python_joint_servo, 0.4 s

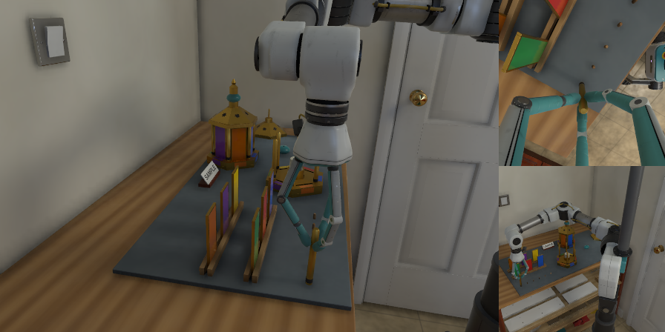R joints 96 28 -107 78 -83 76 86, 585 -79 98, 0 0 -100, -79 61 0, 7, tips 0 -8 199, 9 5 199, -9 6 199. Torso joints 420. Base. Camera 915 326 441, -42 -82 -38, -89 45 2
arm.servo_j([1.671, 0.495, -1.874, 1.368, -1.442, 1.330, 1.503])
arm.gripper.move(0.007)
arm.move_thumb(0.000, -0.008, 0.199)
arm.move_index(0.009, 0.005, 0.199)
arm.move_middle(-0.009, 0.006, 0.199)
torso.move(0.420)
base.move(0.000, 0.000, 0.000)

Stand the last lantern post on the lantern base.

arm.servo_j([1.734, 0.655, -1.865, 1.525, -1.442, 1.374, 1.497])
arm.gripper.move(0.000)
arm.move_thumb(0.000, 0.002, 0.195)
arm.move_index(-0.005, -0.002, 0.193)
arm.move_middle(0.005, -0.002, 0.193)
